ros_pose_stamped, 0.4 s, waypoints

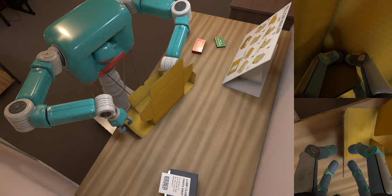R 463 -239 98, 1 18 -98, 73 67 13, 30, tips 0 -22 123, 21 0 123, 0 21 123, -21 0 123. L 511 76 16, 11 0 -99, -38 -92 -4, 4, tips 0 8 123, 6 0 121, 0 -10 122, -7 0 123. Base. Camera 890 -416 939, -43 34 -83, 75 66 -12
right_pose: {position: {x: 0.4633, y: -0.2394, z: 0.0978}, orientation: {x: -0.399, y: -0.912, z: -0.087, w: 0.031}}
right_gripper: {position: 0.0296}
right_thumb: {thumb_x: 0.0000, thumb_y: -0.0216, thumb_z: 0.1230}
right_index: {index_x: 0.0212, index_y: 0.0000, index_z: 0.1230}
right_middle: {middle_x: 0.0000, middle_y: 0.0214, middle_z: 0.1228}
right_ring: {ring_x: -0.0214, ring_y: 0.0000, ring_z: 0.1227}
left_pose: {position: {x: 0.5107, y: 0.0762, z: 0.0160}, orientation: {x: -0.980, y: 0.194, z: -0.054, w: 0.010}}
left_gripper: {position: 0.0042}
left_thumb: {thumb_x: 0.0000, thumb_y: 0.0076, thumb_z: 0.1232}
left_index: {index_x: 0.0062, index_y: 0.0000, index_z: 0.1212}
left_middle: {middle_x: 0.0000, middle_y: -0.0100, middle_z: 0.1222}
left_ring: {ring_x: -0.0067, ring_y: 0.0000, ring_z: 0.1229}
base: {forward: 0.0000, left: 0.0000, turn_left: 0.000}

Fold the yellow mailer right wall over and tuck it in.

right_pose: {position: {x: 0.4656, y: -0.2344, z: 0.0657}, orientation: {x: -0.398, y: -0.913, z: -0.086, w: 0.030}}
right_gripper: {position: 0.0181}
right_thumb: {thumb_x: 0.0000, thumb_y: -0.0151, thumb_z: 0.1235}
right_index: {index_x: 0.0149, index_y: 0.0000, index_z: 0.1231}
right_middle: {middle_x: 0.0000, middle_y: 0.0154, middle_z: 0.1230}
right_ring: {ring_x: -0.0177, ring_y: 0.0000, ring_z: 0.1234}
left_pose: {position: {x: 0.5106, y: 0.0755, z: 0.0042}, orientation: {x: -0.979, y: 0.199, z: -0.047, w: 0.006}}
left_gripper: {position: 0.0000}
left_thumb: {thumb_x: 0.0000, thumb_y: -0.0095, thumb_z: 0.1121}
left_index: {index_x: -0.0129, index_y: 0.0000, index_z: 0.1083}
left_middle: {middle_x: 0.0000, middle_y: 0.0139, middle_z: 0.1064}
left_ring: {ring_x: 0.0171, ring_y: 0.0000, ring_z: 0.1059}
base: {forward: -0.0002, left: 0.0000, turn_left: 0.001}
